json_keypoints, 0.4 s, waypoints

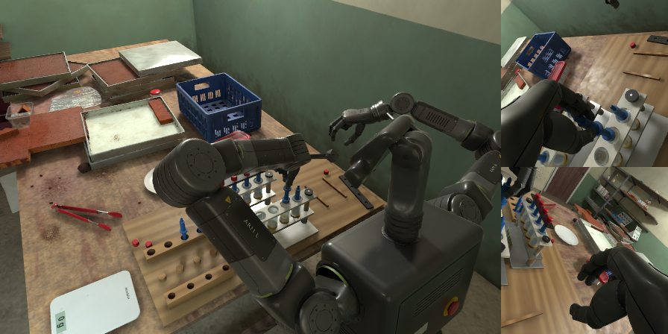R 501 -294 271, 23 25 -94, 63 70 34, 35, tips 15 21 125, 23 72 125, 6 72 125, -10 40 66, -21 39 60. L 434 -19 255, 5 -2 -100, -85 53 -5, 8, tips 15 -35 124, 24 -58 126, 6 -58 125, -10 -42 59, -22 -41 53. Base. Camera -122 467 886, 66 -42 -62, -53 -85 1
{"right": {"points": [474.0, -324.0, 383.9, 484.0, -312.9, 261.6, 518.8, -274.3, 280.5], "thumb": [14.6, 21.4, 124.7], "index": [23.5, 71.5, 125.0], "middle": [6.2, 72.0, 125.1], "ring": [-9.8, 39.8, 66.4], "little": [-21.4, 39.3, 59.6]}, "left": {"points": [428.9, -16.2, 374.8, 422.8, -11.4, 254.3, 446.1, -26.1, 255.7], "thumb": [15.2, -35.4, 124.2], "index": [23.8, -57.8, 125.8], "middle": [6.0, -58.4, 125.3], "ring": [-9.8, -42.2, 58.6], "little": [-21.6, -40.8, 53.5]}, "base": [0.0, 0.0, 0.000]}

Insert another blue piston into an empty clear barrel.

{"right": {"points": [474.1, -323.7, 383.9, 484.0, -312.8, 261.6, 518.9, -274.1, 280.5], "thumb": [14.5, 21.5, 124.8], "index": [23.5, 71.7, 125.1], "middle": [6.7, 72.5, 125.2], "ring": [-9.9, 39.9, 66.6], "little": [-21.1, 39.4, 59.3]}, "left": {"points": [429.1, -16.5, 363.9, 426.2, -13.7, 243.5, 443.1, -24.3, 244.5], "thumb": [16.2, -40.9, 122.6], "index": [22.9, -53.7, 124.6], "middle": [6.0, -56.3, 124.2], "ring": [-9.8, -42.2, 58.4], "little": [-21.6, -41.7, 51.8]}, "base": [0.0, -0.1, 0.000]}
